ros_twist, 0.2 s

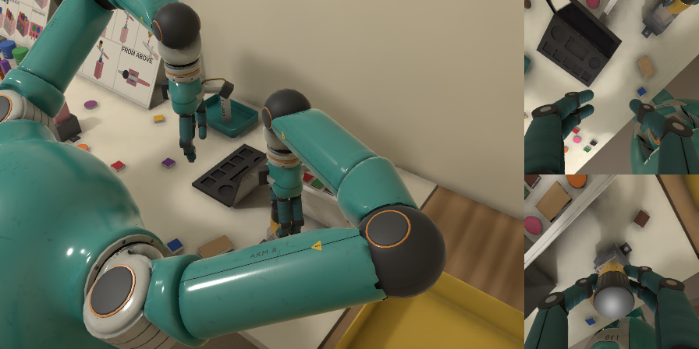R 376 -182 103, -1 0 -100, -46 -89 0, 31, tips 0 -24 145, 12 24 146, -12 25 146. L 336 20 188, 1 0 -100, -71 -70 -1, 50, tips 0 34 146, 12 -33 147, -12 -33 146. Base. Camera -45 -587 731, 51 55 -66, 73 -68 -1

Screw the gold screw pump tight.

right_twist: {linear: {x: 0.002, y: -0.003, z: -0.002}, angular: {x: -0.04, y: 0.01, z: -2.01}}
right_gripper: {position: 0.016}
right_thumb: {thumb_x: 0.000, thumb_y: 0.012, thumb_z: -0.005}
right_index: {index_x: 0.000, index_y: -0.011, index_z: -0.005}
right_middle: {middle_x: 0.000, middle_y: -0.013, middle_z: -0.004}
left_twist: {linear: {x: 0.000, y: 0.000, z: 0.000}, angular: {x: 0.00, y: 0.00, z: 0.00}}
left_gripper: {position: 0.050}
left_thumb: {thumb_x: 0.000, thumb_y: 0.000, thumb_z: 0.000}
left_index: {index_x: 0.000, index_y: 0.000, index_z: 0.000}
left_middle: {middle_x: 0.000, middle_y: 0.000, middle_z: 0.000}
cmd_vel: {linear: {x: 0.000, y: 0.000}, angular: {z: 0.00}}
